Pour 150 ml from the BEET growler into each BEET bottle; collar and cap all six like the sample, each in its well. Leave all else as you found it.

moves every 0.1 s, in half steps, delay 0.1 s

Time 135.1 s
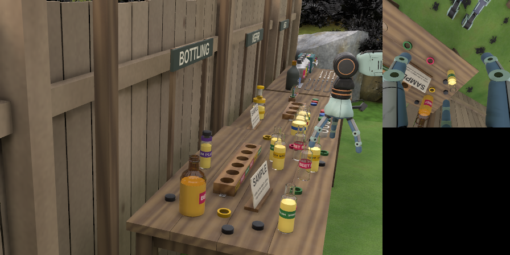C518 R624623596500600500476500403142t500418647i571541647m429541647e708559572

hold
R500496500
R500486500e500488500
R500474500e502472499
R500464500e502462499
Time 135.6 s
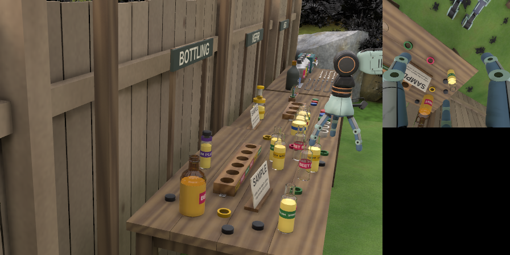C518 R624618595500600500476500403142t500418647i571541647m429541647e708556572

R500454500e500460500
R500448500e500460500
R498452501e500460500
R498458501e500460500
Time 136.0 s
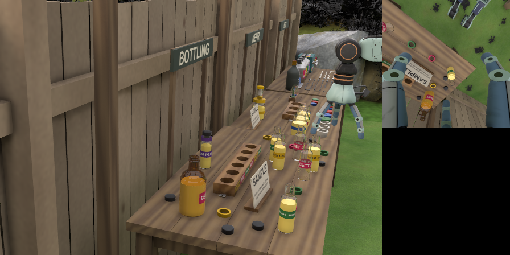C518 R624608596500600500476500403142t500418647i571541647m429541647e708547572

R500460500e500460500
R500458500e502458499
R500458500e502458499
R498458501e500458500
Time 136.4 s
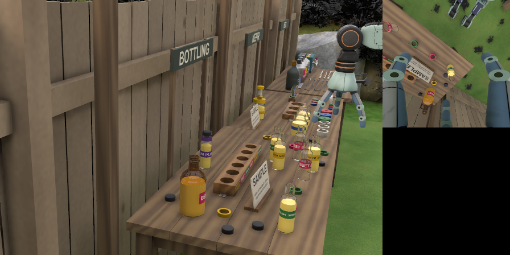C518 R624599596500600500476500403142t500418647i571541647m429541647e708538572

R498454501e500456500
R500456500e502454499
R500458500501500502500e502452499
R500458500e502452499
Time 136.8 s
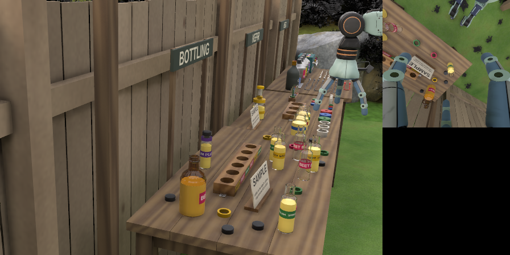C518 R624588596499600501476500403142t500418647i571541647m429541647e708528572

R500464500e500454500
R500468500e498454501
R500480500499500498500e496454501
hold
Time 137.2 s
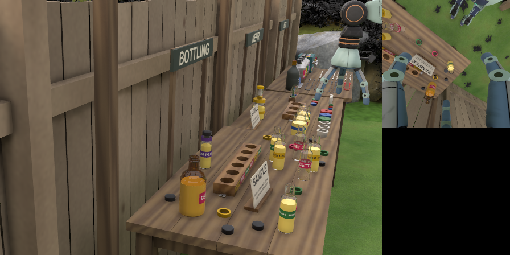C518 R624583596499600500476500403142t500418647i571541647m429541647e708518572

R500502500
hold
hold
R500496500
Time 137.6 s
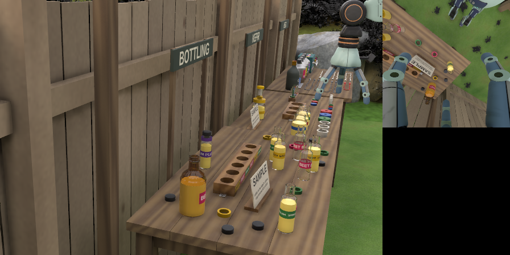C518 R625583595500600500476500403142t500418647i571541647m429541647e708517572

hold
B502498499
B505492496
B509484492
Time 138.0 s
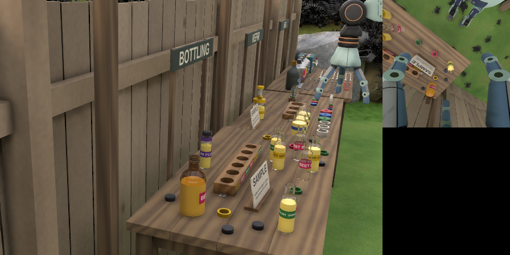C518 R624583597500600501476501403142t500418647i571541647m429541647e707517574

B514477488
B517472485
B519469483
B520467482
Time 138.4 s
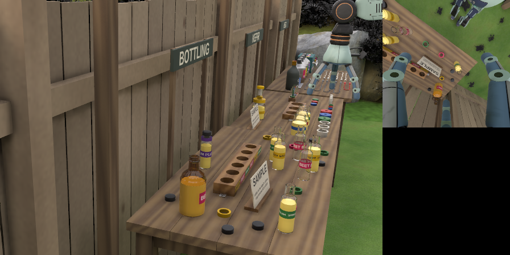C518 R621583617500600500471500404142t500418647i571541647m429541647e704517587

B520467483
B519469484
B516473486
B512479489
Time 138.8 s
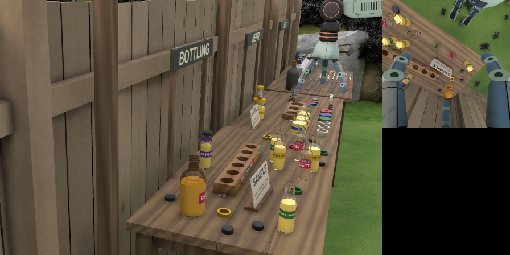C518 R619583635500600500467500406142t500418647i571541647m429541647e700517603

B509485492
B505493496
hold
hold
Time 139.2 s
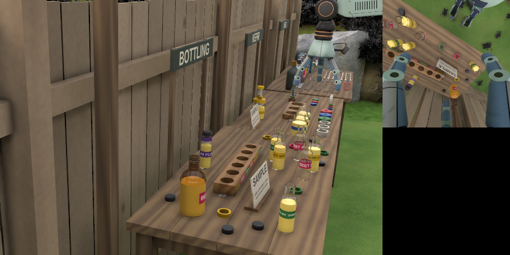C518 R618583641500600500466500406142t500418647i571541647m429541647e699517608

hold
hold
hold
hold
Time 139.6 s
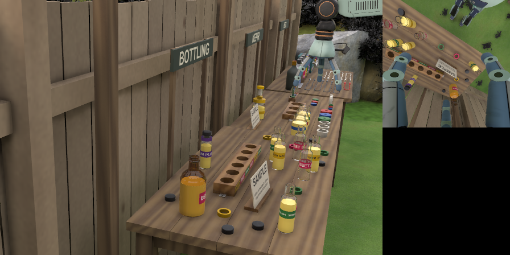C518 R618583640500600500466500406142t500418647i571541647m429541647e699517608

hold
hold
Rt500501500i499500500m501500500
R500498506t500512500i490494500m510494500
R502498514500502500500
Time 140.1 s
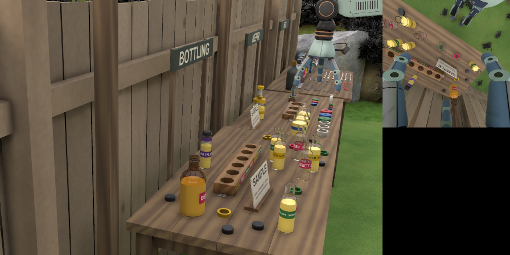C518 R618583641500600500466500406142t500419647i570540647m430540647e699517608

R507512536t500510499i491495499m509495499
R509530558500502500500t500507499i491495499m509495499
R513546578500504500500t500506500i490494500m510494500
R514554588t500505500i490494500m510494500
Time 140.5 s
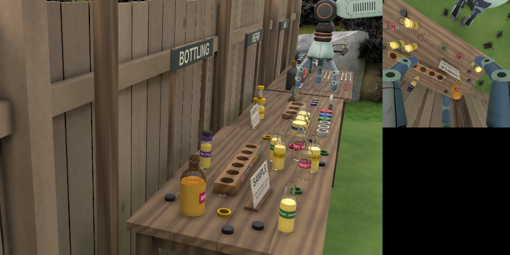C518 R620589652500600500464500407112t500435646i555532646m445532646e696518611

R515556591502504499500t500506500i489494500m511494500
R517554589502504499500t500507500i490494500m510494500
R517556591t500508500i490494500m510494500
R515554590500502500500t500509500i490494500m510494500
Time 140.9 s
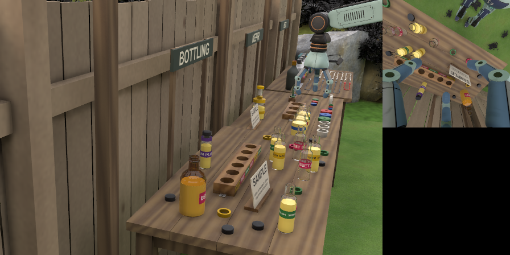C518 R624601672500600500462500408088t500443647i542524647m458524647e689521619

R515554590502504501500t500509500i490494500m510494500
R515554590502504501500t500509500i490494500m510494500
R517554589502504499500t500511500i490494500m510494500
R515556590502504499500t500512500i495498500m505498500
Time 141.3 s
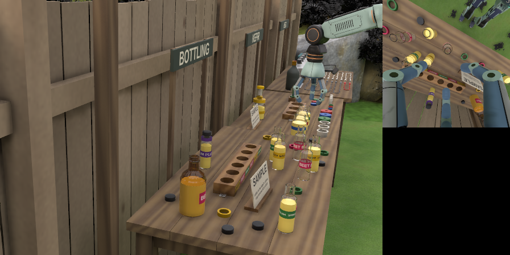C518 R627613692500600499459499409061t500454647i531518647m469518647e683526631

R515556590t500512500i496498500m504498500
R515556591502504499500i499500500m501500500
R515556591t500510497i484490494m516490494
R515554590502504501500t500504500i499499500m501499500
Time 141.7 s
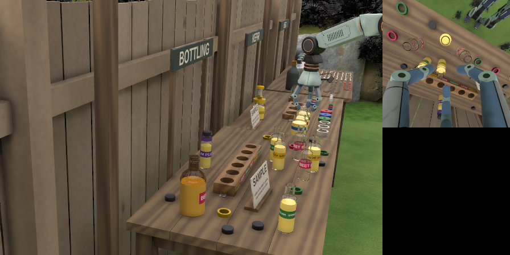C518 R630624709501600499457500410049t500466646i527516647m473516647e678535645

R515554590t500511497i487492495m513492495
R515556590500504500500t500500501i506504502m494504502
R514556586t500498501
R514554581502502501500i508505503m492505503
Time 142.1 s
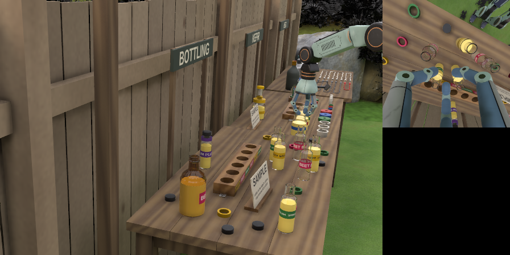C518 R634636729500600499455499411033t500473645i520512644m480512644e675548661

R511542562502502501500
R505528538
R503514518
hold
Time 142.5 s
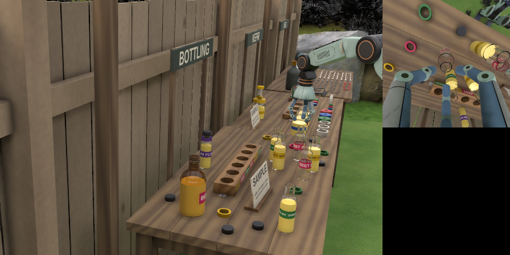C518 R636644741500600499454499411044t500470646i526515647m474515647e674556668

hold
hold
R501516496
R502530493
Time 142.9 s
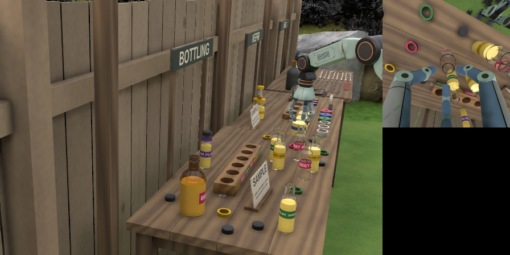C518 R636644741500600500454500411044t500470646i526515647m474515647e674556668

R502538493
R503538495
R501536498
R500528500
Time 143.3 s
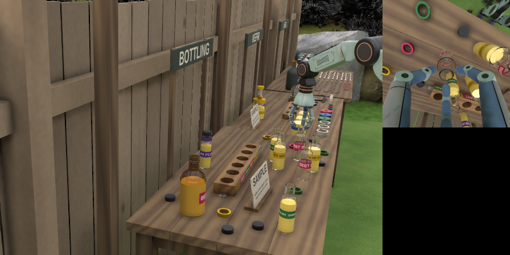C518 R636653740500600500454500411044t500470646i526515647m474515647e673558669

R500518500
hold
hold
Rt500505500i495497500m505497500
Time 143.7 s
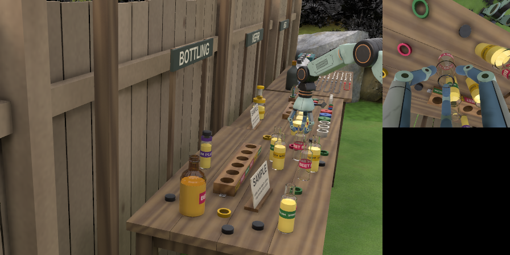C518 R636656740500600500454500411044t500470646i526515647m474515647e673559669

Rt500511500i490494500m510494500
Rt500511500i490494500m510494500
Rt500501500i497498499m503498499
Rt500507497i490494495m510494495
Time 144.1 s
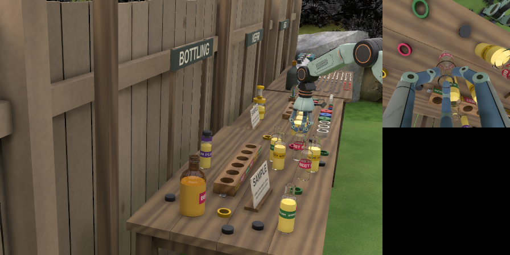C518 R636656740500600500454500411028t500478647i519511647m481511647e673559669

Rt500514493i482489489m518490489
Rt500519491i477487486m522487487
hold
Ri479488487m520488488
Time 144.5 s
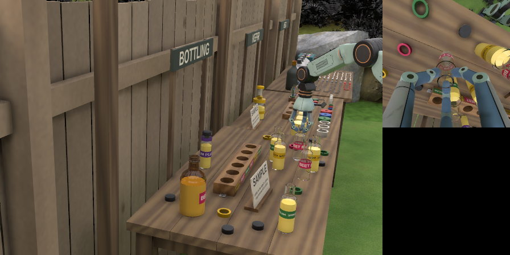C518 R636656740500600500454500411024t500479646i517510646m483510645e673559669

hold
hold
R500478500i480487488
R500458500
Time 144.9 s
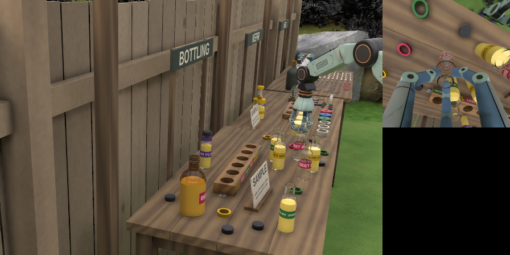C518 R636654740500600500454500411024t500479646i517510645m483510645e673558669

R500452500
R500458500t500519491i478487487m521487487
R500474500t500520490i477486486m522486486
hold
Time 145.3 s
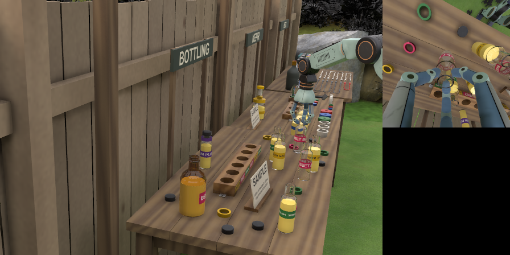C518 R636646740500600500454500411024t500479646i517510645m483510645e674555667

hold
B501500500
B508495500
B520487500
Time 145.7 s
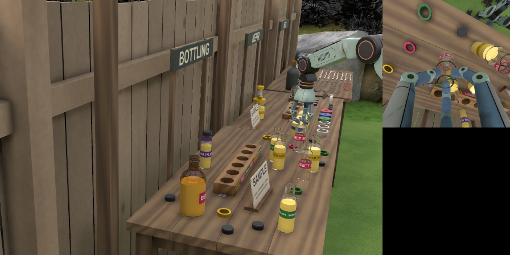C518 R635645741499600500454500411024t500479646i517510645m483510645e674555668

B530481501
R494506508499500498500 B533480501
R497502503 B525485501
hold
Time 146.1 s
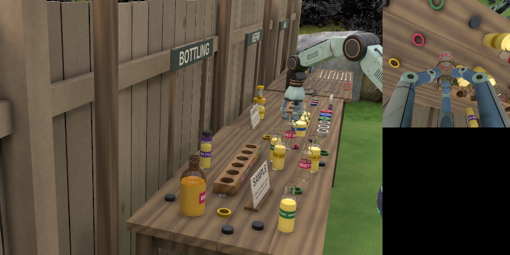C518 R625647753501600500454500411024t500479646i517510645m483510645e664555679

hold
hold
Rt500520489i478485485
hold
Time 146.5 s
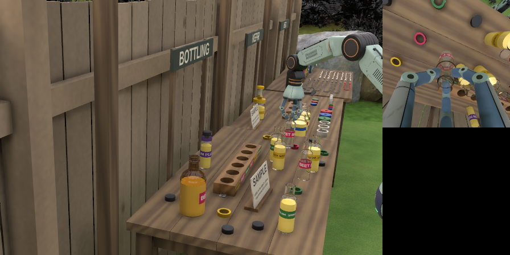C518 R626646752500600500454500411024t500479646i517510645m483510645e664555679

hold
hold
R501494498
R494476494i478485486m521485486
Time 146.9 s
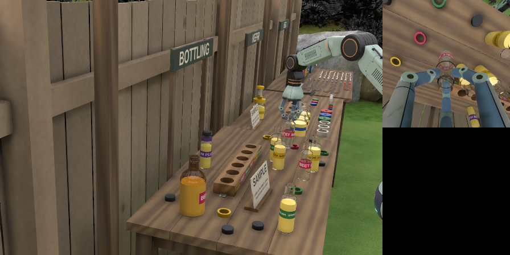C518 R626645752500600500454500411024t500479645i517510645m483510645e664555679

R486452488
R478426477
R474408470
R469398466
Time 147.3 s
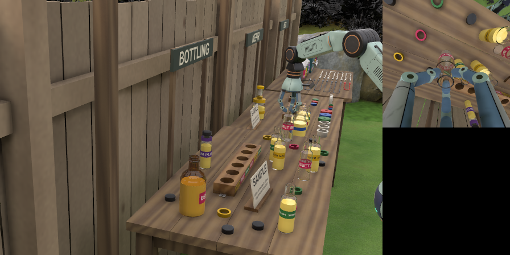C518 R622631747500600500454500411024t500479645i517510645m483510645e664549674

R468396464
R465402462
R459406456
R447426443
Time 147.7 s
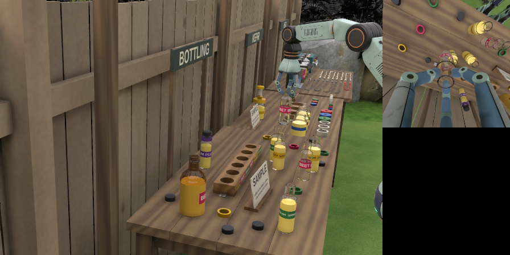C518 R614609739500600500454501411024t500479645i517510645m483510645e663544667

R437450431
R430486423
R430514421
R430536423
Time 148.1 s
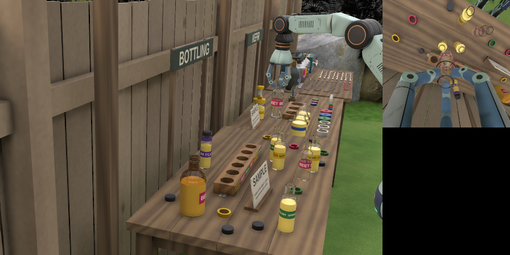C518 R600605723501600501454501411024t500479645i517510645m483510645e658541659

R430544423i479484486
R433548424
R433550424
R433550426
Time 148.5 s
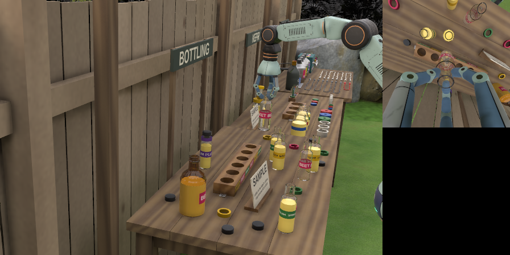C518 R583617704501600500454501411024t500479645i517510645m483510645e652542653

R433550424
R433548424
R433548424
R433548426
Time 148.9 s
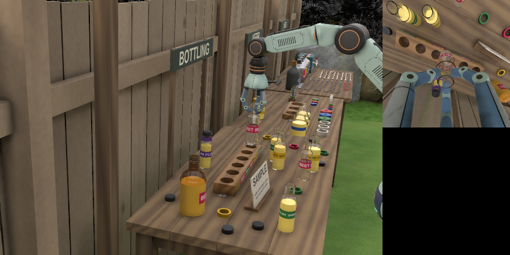C518 R570626690501600500454501411024t500479645i517510645m483510645e643547647

R434548428
R436548428
R439548431
R455538449m520484487
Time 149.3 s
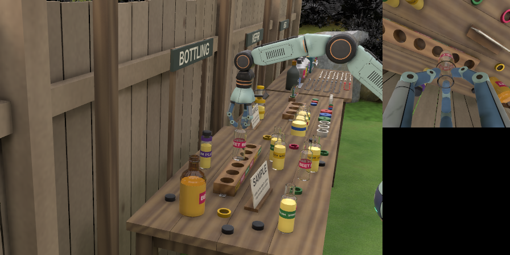C518 R556637674501600501454501411024t500479645i517510645m483510645e634555642

R471528467
R487514485
hold
hold
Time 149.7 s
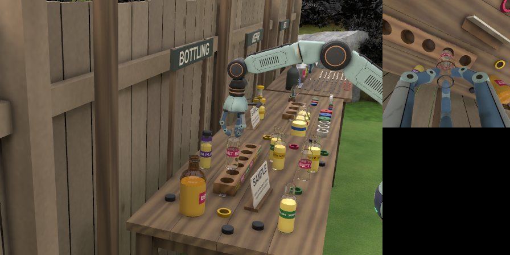C518 R552641670500600500454500411024t500479645i517509645m483509645e631558641

hold
hold
hold
R503502497
R505504494
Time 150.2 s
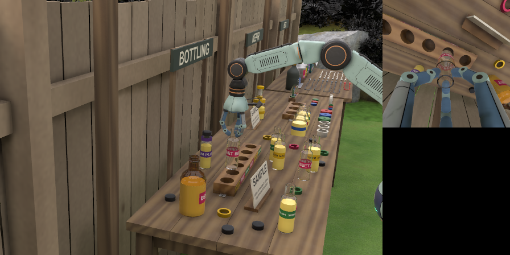C518 R552641669500600500454500411024t500479645i517509645m483509645e631558641

R506506492
R506506494
R505508496
R501508498
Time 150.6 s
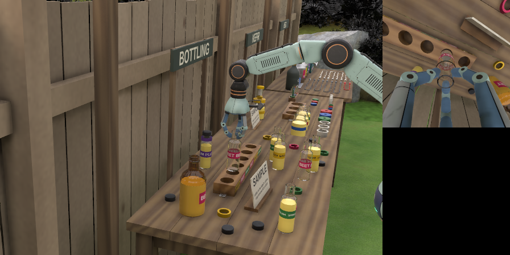C518 R553643668500600500454500411024t500479645i517509645m483509645e632556640

R499510498
R500512500
R501510502
R500510500
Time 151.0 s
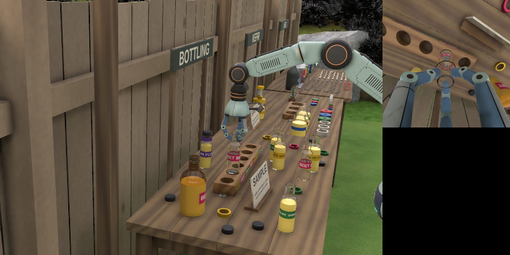C518 R553645668500600500454500411024t500479645i517509645m483509645e631557640

R500510500
R500510500
R500510500
R500510500
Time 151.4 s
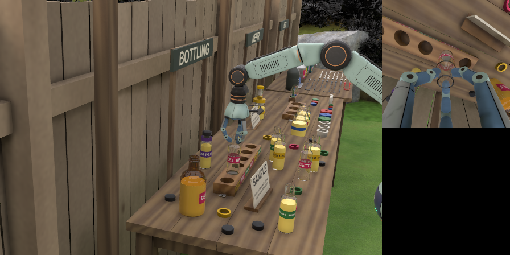C518 R553648668500600500454500411024t500479645i517509645m483509645e631558640

R500510500
R500510500
R500510500t500521489i480483486m520485487
R500512500
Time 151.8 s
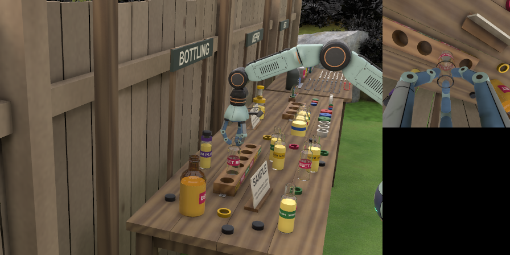C518 R553650668500600500454500411024t500479645i517509645m483509645e630559641

R502510499
R500510500
R500510500
R500510500
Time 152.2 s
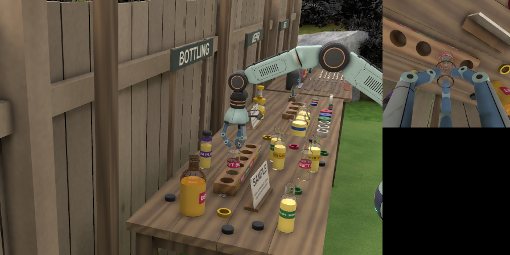C518 R553653668500600500454500411024t500479645i518509645m483509645e629560641

R500508500
R500506500
hold
hold
R500504500t500514494i486489492m513490493
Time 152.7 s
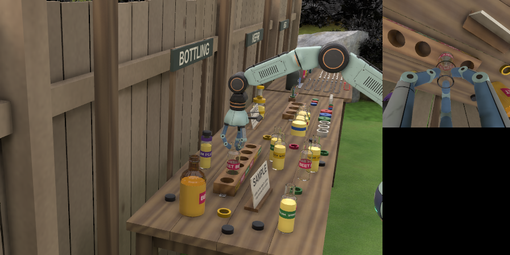C518 R553654668500600500454500411025t500478646i518509646m483509645e629560641

Rt500503499i496497499m503497499
Rt500498500i501501500m499501500
Rt500497500i503502500m497502500
Rt500494500i507504500m493504500
Rt500492500i508505500m492505500
Rt500495501i506504501m494504501
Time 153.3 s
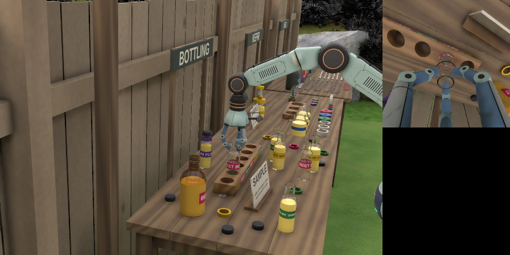C518 R553655668500600500454500411035t500473646i522512646m478512646e629561641

hold
hold
hold
R502492499
R502474501
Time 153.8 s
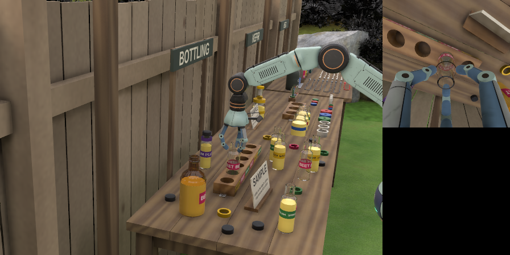C518 R553654668500600500454500411045t500469647i527515647m474515647e629560641

R511460503
R531460507
R555466510
R578474516
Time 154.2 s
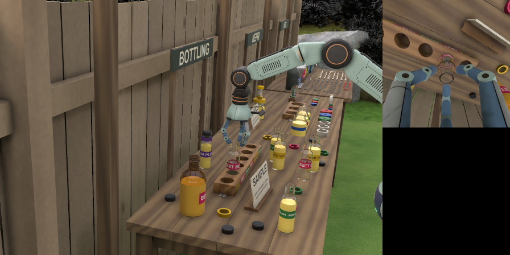C518 R558647669500600500454500411045t500470647i527515647m474515647e635552640

R594480519
R598486520
R598490520
R601492521
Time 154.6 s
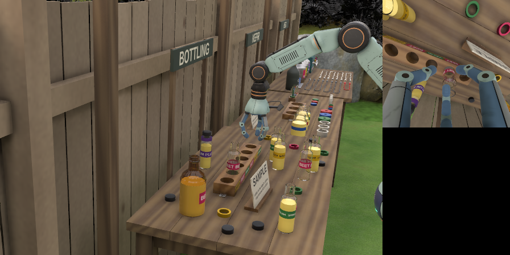C518 R578643673499600500454500411045t500470647i527515647m474515647e649538640

R601494521
R603494521
R600496520
R600500520
